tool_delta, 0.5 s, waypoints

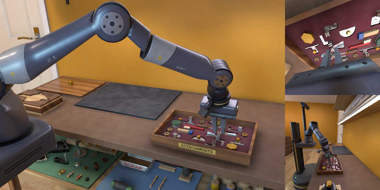R 234 471 809, 12 96 24, -89 0 46, 15. Base. Camera 515, -2 38 92, 100 6 0

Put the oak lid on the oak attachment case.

R465549419496517481529 B500500500
